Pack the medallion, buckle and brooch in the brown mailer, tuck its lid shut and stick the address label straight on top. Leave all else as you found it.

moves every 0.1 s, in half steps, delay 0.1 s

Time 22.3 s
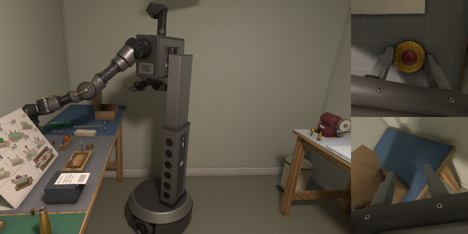C517 R402595745418551527549539578050e521590728 L305642526497597476401500510055e376562558

Le496512532
L500488502
L499460504
L501430504498502500500
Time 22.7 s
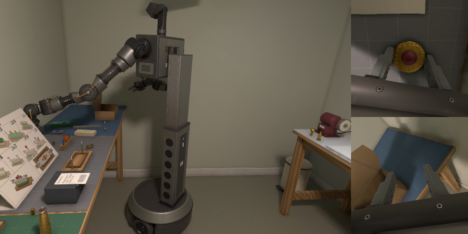C517 R401595745418551527549539578050e521590728 L305641526497597476401500510055e377564563

L504408511498506502500
L505414515491518502500
L503440515483536503500
L505466519477552504500
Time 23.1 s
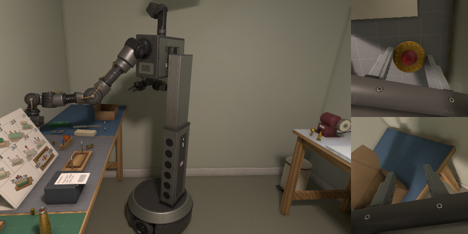C517 R402595745418550527549539578050e521590728 L306626528494596473402499518055e383570562

L509478526475558505500
L519476538475560505500
L531474551473560503500
L545470563475562501500
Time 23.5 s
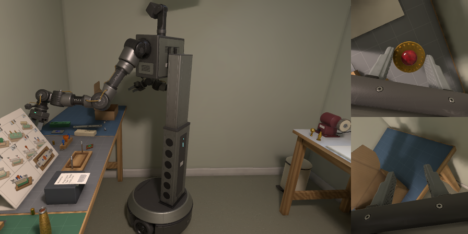C517 R401595745418551527549539578050e521590728 L308621533479590463415502553055e395576559

L557468576475562501500
L569466586478560500500
L581466597480560498500
L589464602484558497500
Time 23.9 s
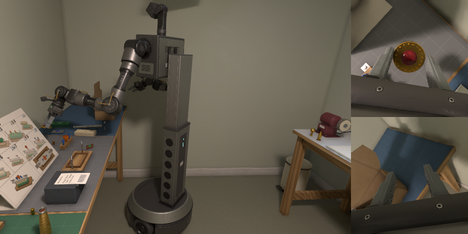C517 R402595745418551527549539578050e521590728 L319615548462584461442512581055e412581553

L592464607486554497500
L595468612491550496500
L593472613497546495500e568514509
L590478619503542494500e565524535
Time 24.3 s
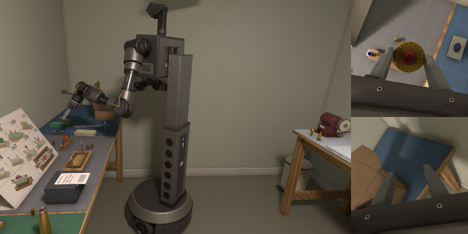C517 R402595745418550527549539578050e521590728 L337608568451582469474520594055e428583550

L585482624507538493500
L577488631512536492500
L567496639516534489500
L558502647521530488500
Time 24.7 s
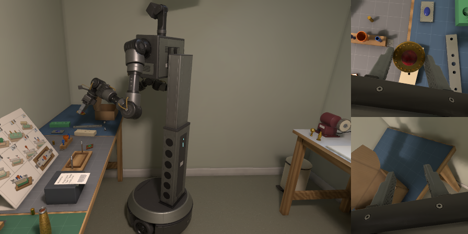C517 R402595745418551527549539578050e521590728 L353605592449585487499515599055e439587558

L545508651523528486500
L534514653523524484500e498522597
L528516656522522482500e485518599
L522518653520520481500e478512598
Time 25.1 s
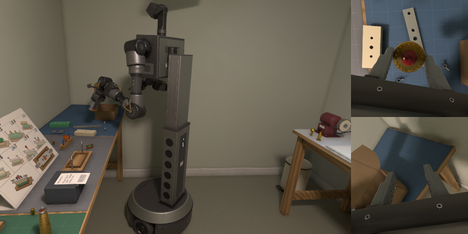C517 R402595745418551527549539578050e521590728 L361606620456590507517500598055e443592576

L516516652515520483500e477508601
L514516653514520482500e469504600
L512514651509518483500e460498594
L510516651505516485500e453494589
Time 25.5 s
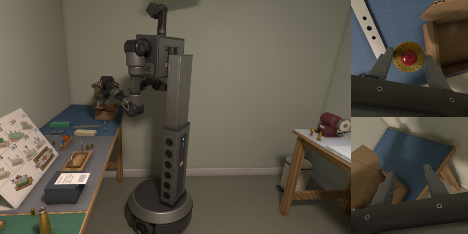C517 R402595745418551527549539578050e521590728 L364609649469593521529488595055e438594593

L509516648498514487500
L503516645494514491500
L496516642485510493500
L487516624480506496500
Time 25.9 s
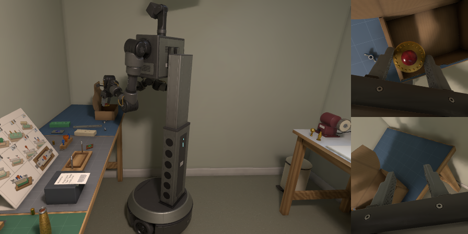C517 R402595745418551527549539578050e521590728 L366612677478595521537488592055e426592609

L482512596480502500500
L483508560485502503500
L491504527
L497500506498500502500
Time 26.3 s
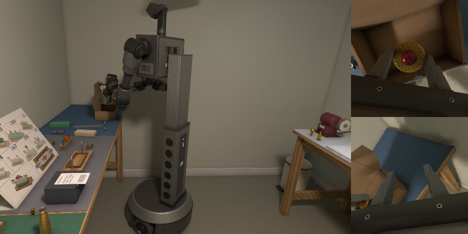C517 R401595746418551527549539578050e521590728 L363614694478597510540500592055e410585622

hold
hold
L501534504
L503568507
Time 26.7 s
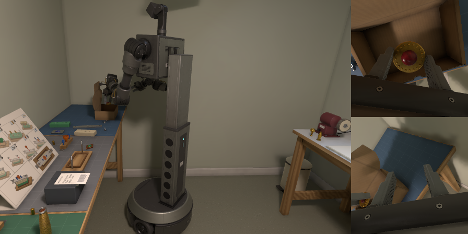C517 R402595745418550527549539578050e521590728 L363614694478597510539500592055e409585623

L504598503
L502598500
L500586498
L500566498
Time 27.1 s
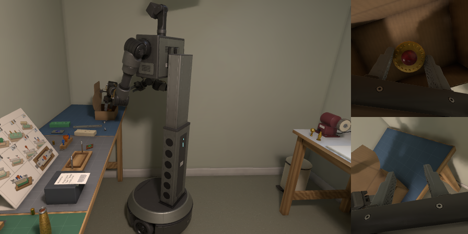C517 R402595745418551527549539578050e521590728 L363632695478597509539500592055e409586620

L500548500
L502538500500500500510
L500522500
hold
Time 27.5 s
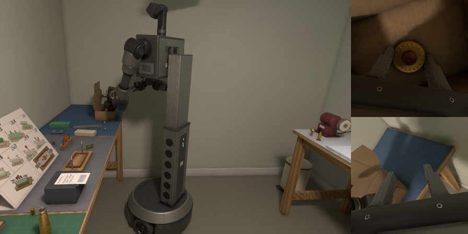C517 R402595745418551527549539578050e521590728 L364641695478597509539500592060e408586619

L500502498
hold
hold
hold
L500472500
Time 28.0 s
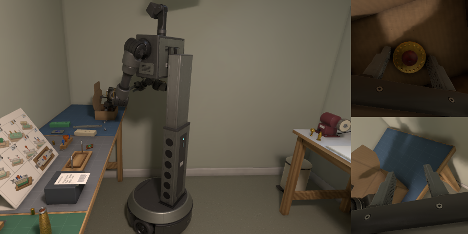C517 R402595745418551527549539578050e521590728 L363642695478597509539500592065e408586619

L500440500
L500400502
L499384496502500502500
L494392468504498511500
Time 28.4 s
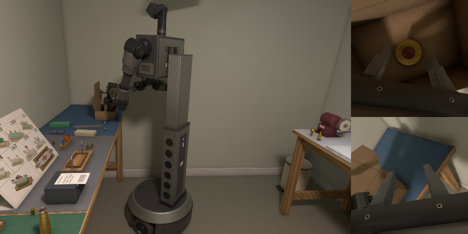C517 R402595745418551527549539578050e521590728 L363626695477597510539500592065e409586620

L488414435506494520500
L493452397512494525500
L503482374514496525503
L520500361515498519500
